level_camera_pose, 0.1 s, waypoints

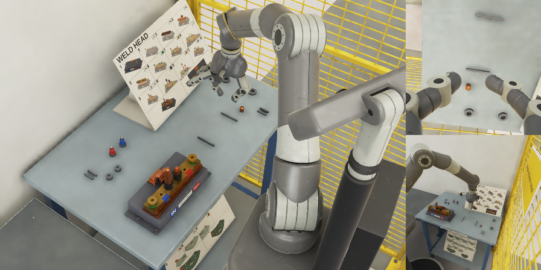R 86 1257 1280, -1 100 0, -88 -1 47, 30, tips 0 -28 176, 30 125 156, 0 26 178, -30 125 157. Camera 1446, 0 75 66, 100 0 0
R522814570499600500412499547030t500500500i500500500m500500500r500500500

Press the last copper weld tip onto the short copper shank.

R528821580497600503412496547030
